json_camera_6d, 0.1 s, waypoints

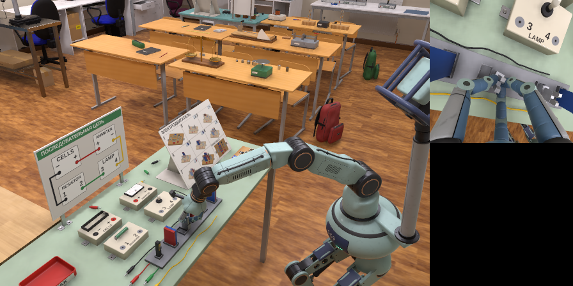R -109 295 1465, -32 66 68, 63 -39 67, 2, tips 0 -14 145, 2 4 145, -8 4 143. Base. Camera 1054, 1 -86 -51
{"arm": {"position": [-0.109, 0.295, 1.465], "rotation": [-0.709, -0.642, 0.291, 0.630, -0.392, 0.670], "gripper": 0.002, "thumb": [0.000, -0.014, 0.145], "index": [0.002, 0.004, 0.145], "middle": [-0.008, 0.004, 0.143]}, "base": [0.000, 0.000, 0.000]}

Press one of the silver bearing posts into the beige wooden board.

{"arm": {"position": [-0.109, 0.295, 1.465], "rotation": [-0.709, -0.642, 0.291, 0.630, -0.392, 0.670], "gripper": 0.026, "thumb": [0.000, 0.011, 0.129], "index": [-0.026, -0.015, 0.116], "middle": [0.019, -0.011, 0.120]}, "base": [0.000, 0.000, 0.000]}
